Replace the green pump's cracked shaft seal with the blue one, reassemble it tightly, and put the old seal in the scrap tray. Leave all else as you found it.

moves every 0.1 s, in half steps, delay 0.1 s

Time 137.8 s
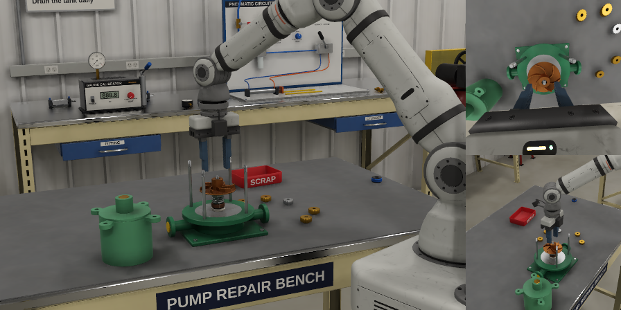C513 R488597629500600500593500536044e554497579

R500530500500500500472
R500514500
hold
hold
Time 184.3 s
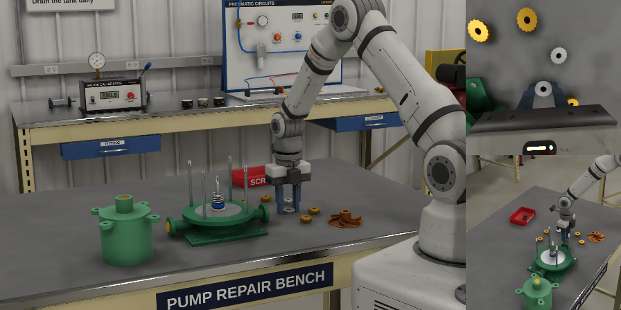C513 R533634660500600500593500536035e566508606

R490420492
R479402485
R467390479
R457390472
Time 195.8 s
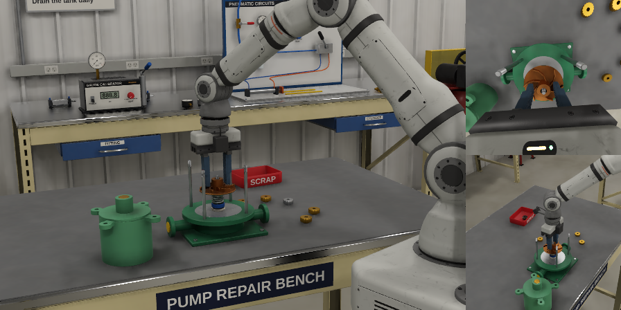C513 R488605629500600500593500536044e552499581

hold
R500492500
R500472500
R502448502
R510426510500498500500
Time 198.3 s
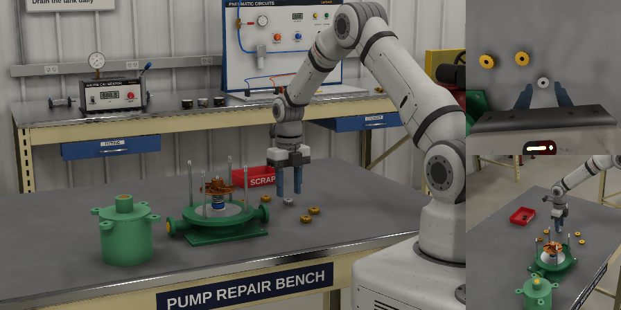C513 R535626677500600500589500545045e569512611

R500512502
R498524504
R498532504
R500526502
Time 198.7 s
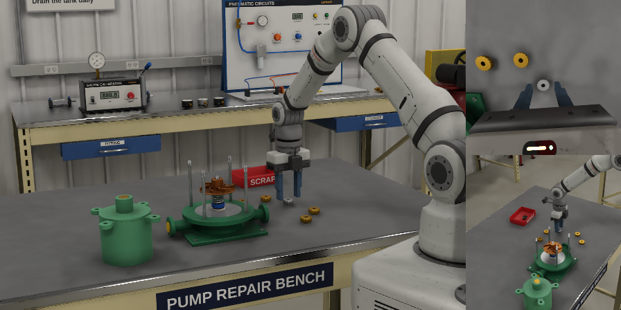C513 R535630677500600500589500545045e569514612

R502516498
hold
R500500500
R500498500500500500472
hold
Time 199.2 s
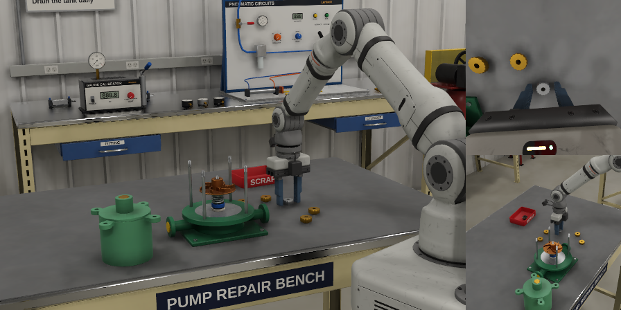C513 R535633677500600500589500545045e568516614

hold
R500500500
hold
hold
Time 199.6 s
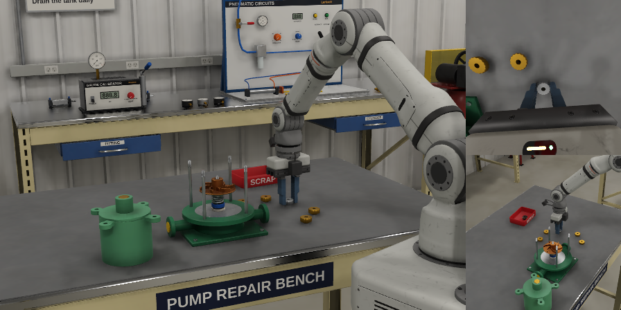C513 R535633677500600500589500545027e568516613

hold
hold
R498478500500488500500
R496452496500472500500
R485428487500442500500
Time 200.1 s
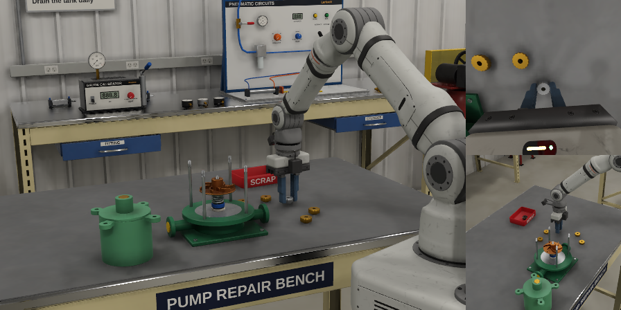C513 R534630678500600500586500550026e568515613

R475416473500414500500
R460414460500396498500
R450416448500390498500
R442418442498386500500
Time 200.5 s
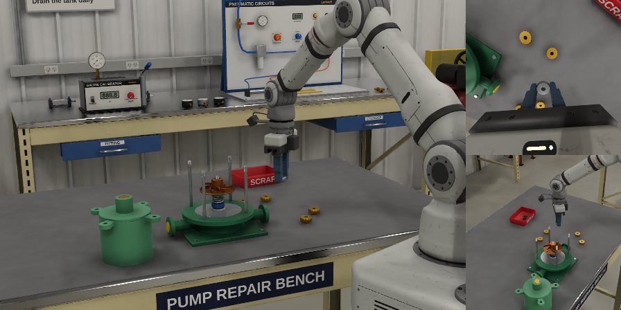C513 R528613671500600501540499592026e569506605

R440420440498386500500
R439424438498386500500
R437428436498388500500
R435436435500388500500
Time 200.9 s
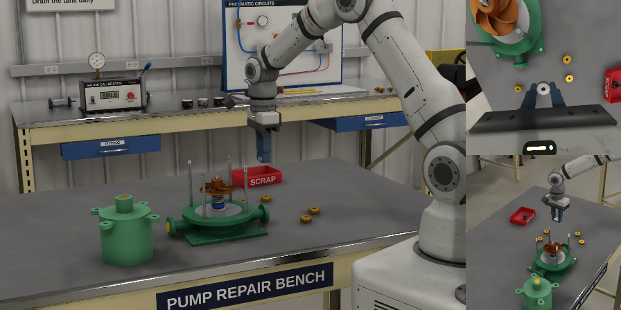C513 R516597658500600500459500591026e567498593

R433446433500386500500
R429458429500386500500
R427470427498388500500
R425486427498388500500
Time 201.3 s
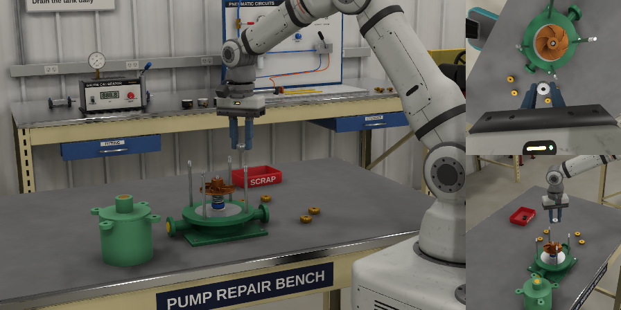C513 R502586643500600501405500532026e564493583

R429502429498388500500
R448528448500396500500
R469548469500412500500
R488556488498446500500
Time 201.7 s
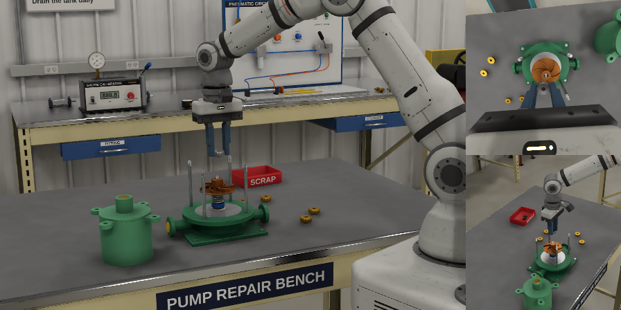C513 R489590629501600501413501450026e556495578

R498552496498478502500
R500540500500494502500
R502528500
R500514500
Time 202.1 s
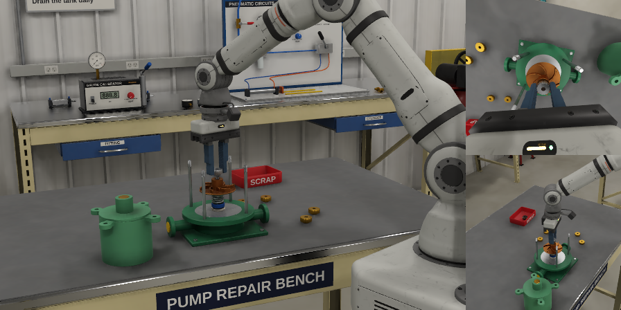C513 R488599629500600500419500441026e554497579

hold
hold
R500504500500550500500
R500504500500598500500
R500504500500620500500
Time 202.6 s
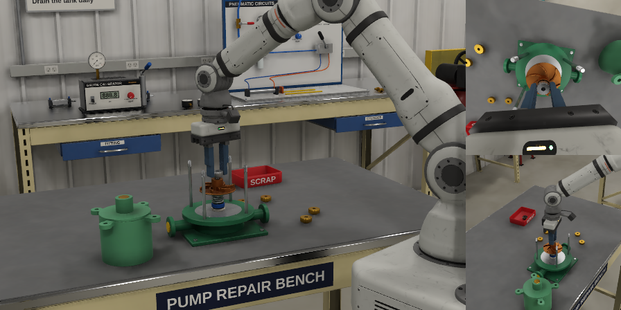C513 R488599629500600500412500452026e554497580

R498504500500622500500
R498504500500622500500
R498504500500622500500
R498504500500622500500
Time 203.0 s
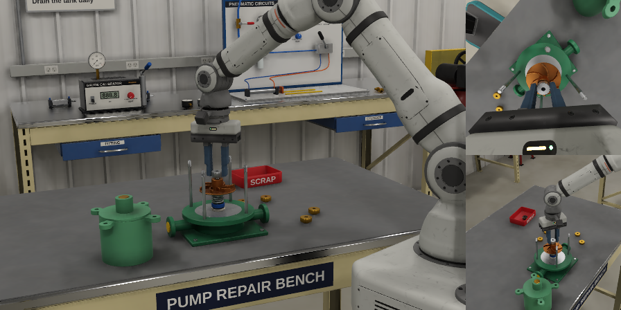C513 R489599629500600500406500535026e554497580

R498504500500622500500
R498504500502622500500
R498504500502624500500
R498504500500624500500
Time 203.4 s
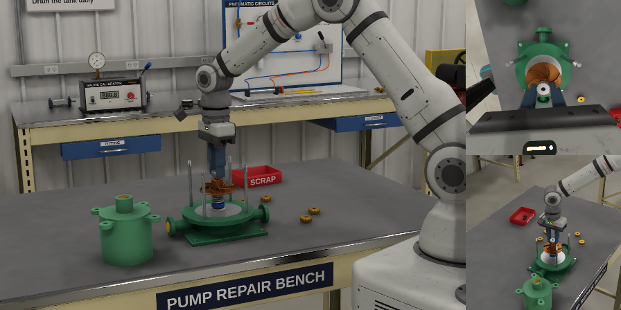C513 R489599629500600500477500597026e554497580

R498504500500622500500
R498504500502622500500
R498504500502622500500
R498504500502622500500
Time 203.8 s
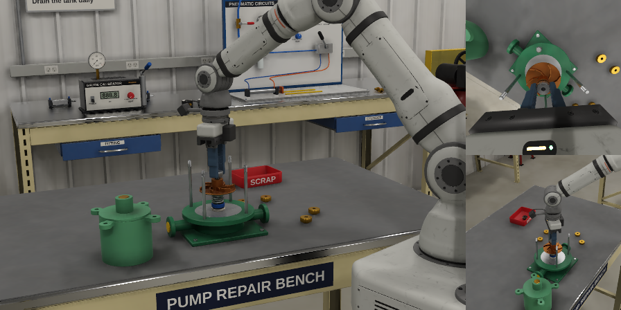C513 R489599629500600500560500580026e554497580

R498504500502622500500
R498502500502622500500
R498502500500622500500
R498502502500622500500
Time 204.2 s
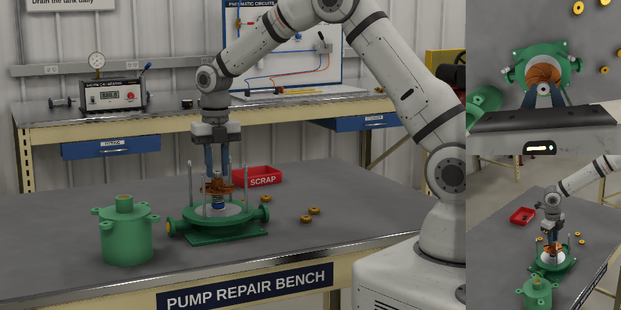C513 R489599629500600500599500516026e554497580

R498502502502622500500
R498502502502624500500
R498502500502624500500
R500502500502622500500
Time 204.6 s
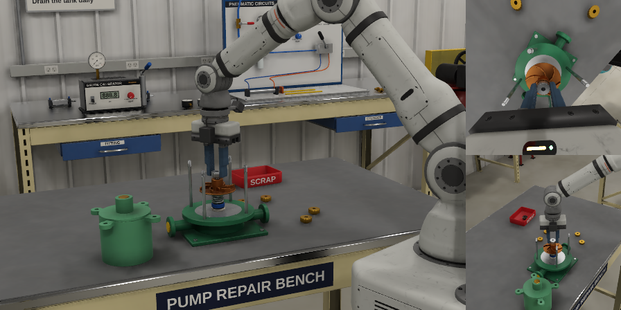C513 R488599629500600500576500435026e554497580

R500502500502622500500
R500502500502622500500
R500502500502614500510
R500502500502574500509
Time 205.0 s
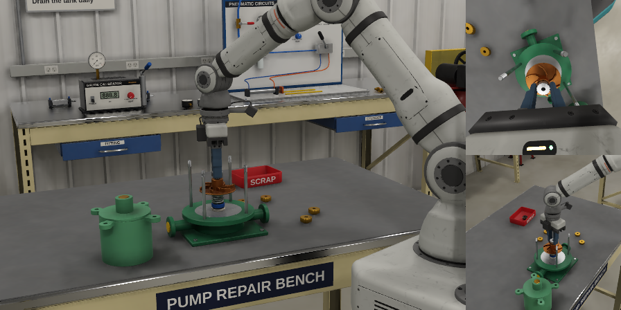C513 R488599629500600500498500400026e554497580

R500502500500530500500
hold
R500498500502494500500
R500498500502452500500
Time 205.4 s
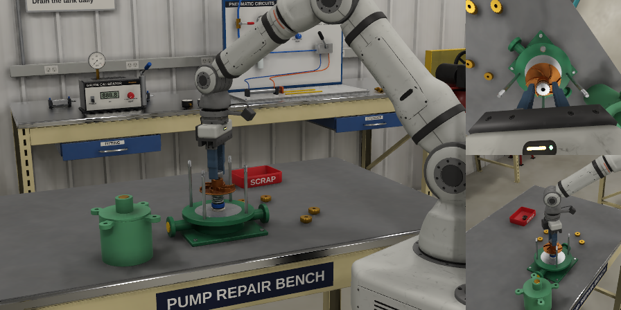C513 R488600629500600499466499406035e554498580

R500500500500406500500
R500500500498382500500
R500500500498376500500
R500498500500376500500
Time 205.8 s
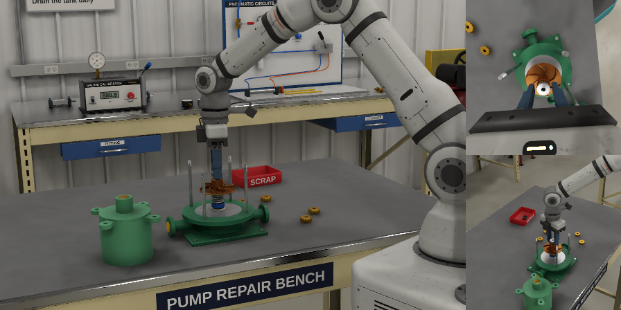C513 R488600629500600500522500402035e554497580

R500500500500378500500
R500500500500378500500
R500500500500376500500
R502498500500376500500
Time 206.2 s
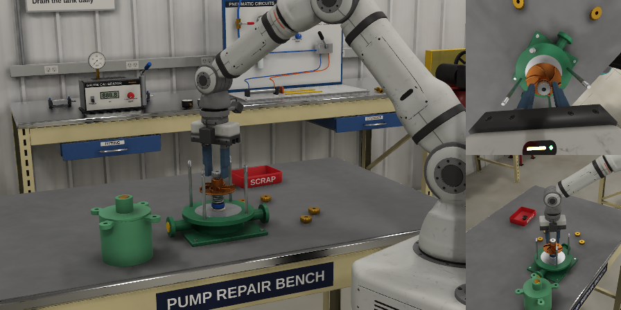C513 R488600629500600500594500466035e554497580

R502498500498376498500
R500500500498378498500
R500502500500378500500
R500500500500378500500
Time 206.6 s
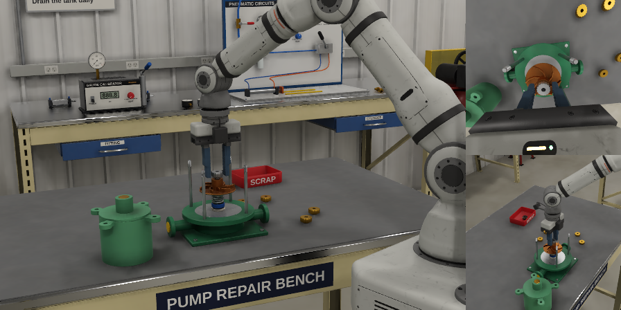C513 R488600629501600500591500542035e553498580

R500498498500376500500
R500500500500376500500
R500500500500376500500
R502498500500378500500
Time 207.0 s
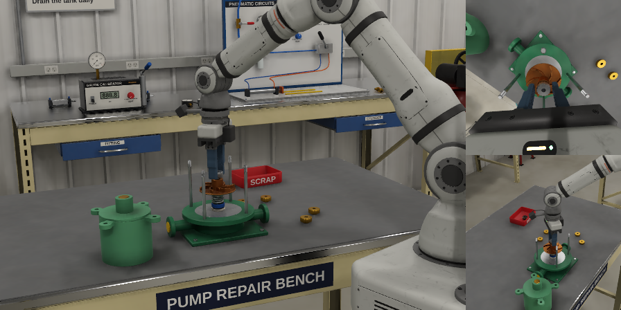C513 R488600629500600500513500599035e554497580

R500498500500378500500
R500500500500376498500
R500500500500376498500
R500500498500378500500
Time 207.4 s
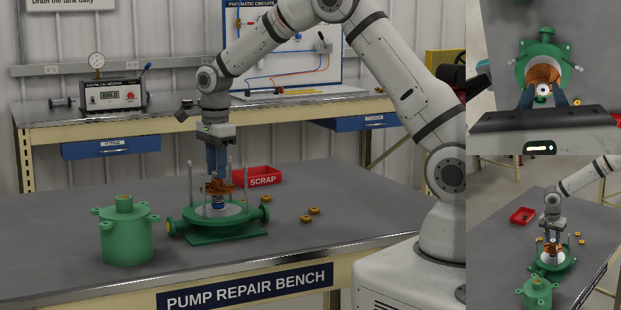C513 R488600629500600500430500572035e554497580

R500500500498386500481
R502500500500426500500
R500500500500472500500
hold
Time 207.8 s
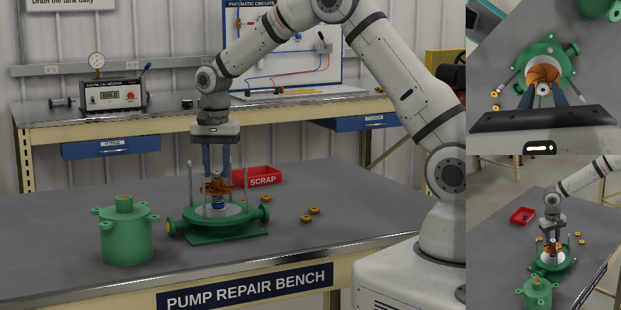C513 R488600629500600500401500516030e554497580

R498498500500500500500
hold
hold
hold
R498498500500546500500
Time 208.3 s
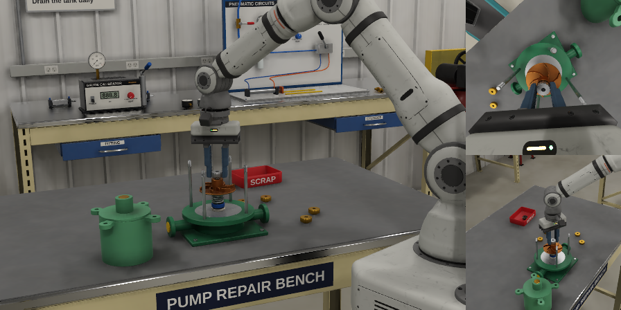C513 R489600629500600500401500514027e554497580

R498498500500592500500
R498498500500612500500
R498498500500614500500
R498498500502616500500
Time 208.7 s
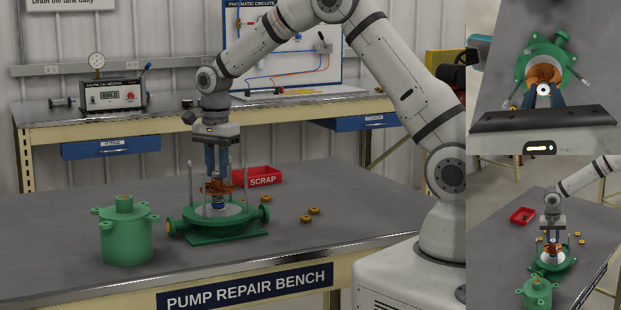C513 R489600629500600500427501568027e554498580

R498498500502616500500
R498498500502614500500
R498498500502614502500
R498498500502616502500
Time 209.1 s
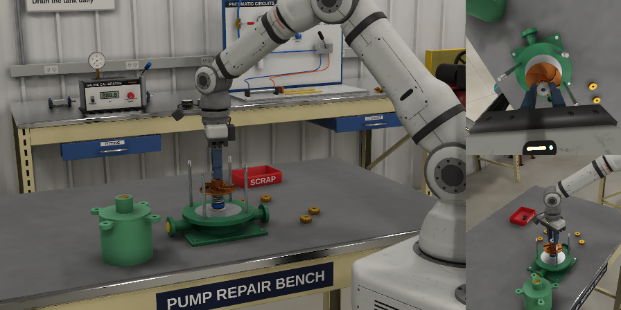C513 R489600629501600500510500599027e553498580

R498498500502616502500
R498498500502614500500
R498498500502614500500
R498498500502614500500
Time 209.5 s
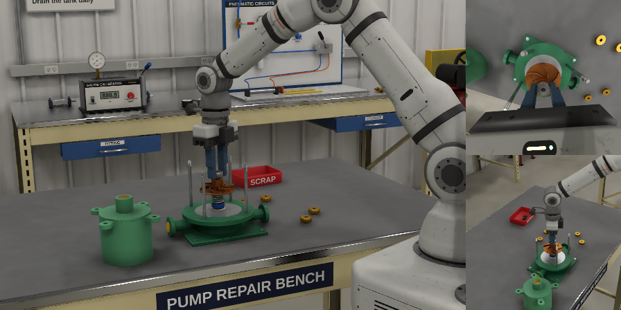C513 R489600629501600499574500568027e554498580

R498498500502614500500
R498498500502614500500
R498496500502612500500
R498496500502612500500
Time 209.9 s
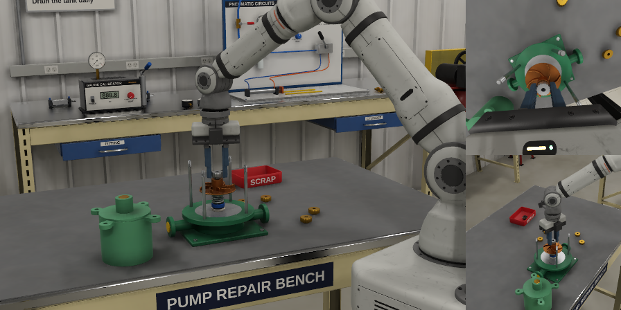C513 R489600629500600500600500492027e554498580

R498496500502614500500
R498496500502614500500
R498496500500614500500
R498496500500614500500
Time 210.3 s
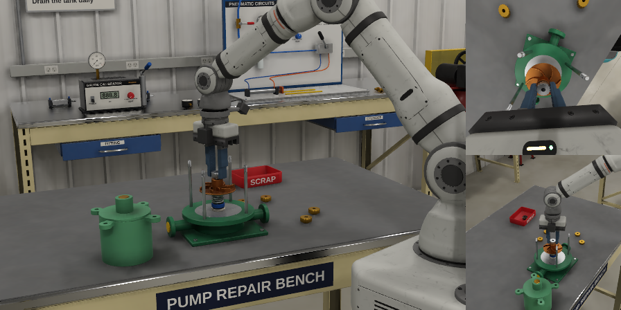C513 R489600629501600500563500422027e554497580

R498496500502614500500
R498496500502614500500
R498496500502606502510
R498496500502568502508
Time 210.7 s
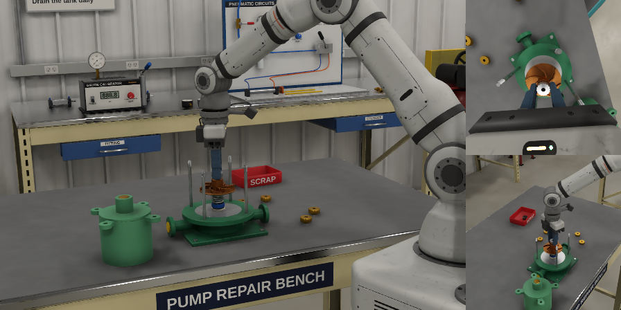C513 R489600629501600500486500401027e553498580

hold
R500498500500504500500
R502500500500492500500
R502500500500450500500
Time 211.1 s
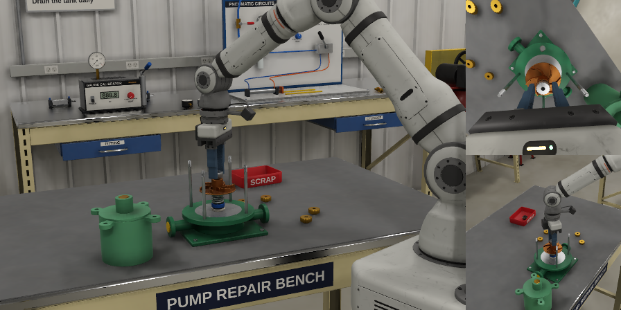C513 R488600629500600500466500406035e554497580

R500500500500406500500
R500500500500382500500
R500500500500378500500
R500498500500376500500
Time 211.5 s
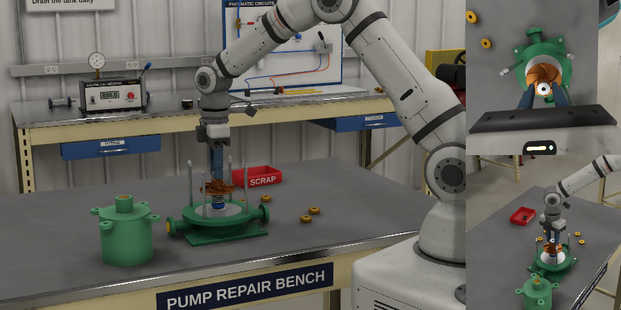C513 R488600629500600500532500405035e554497580

R500498498500376500500
R500500500498376500500
R502500500498378498500
R502500500500378498500
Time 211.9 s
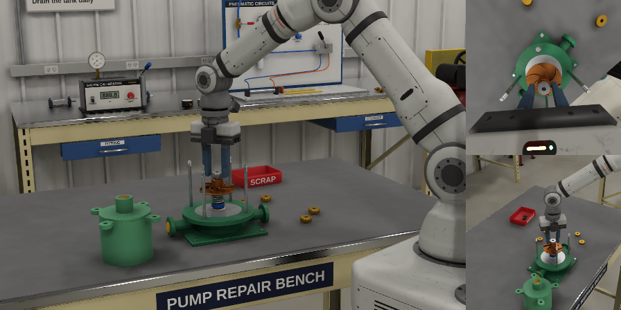C513 R488600629500600500594500466035e554497580

R500500500500378500500
R500500500500376500500
R500500500500376500500
R500498500500376500500
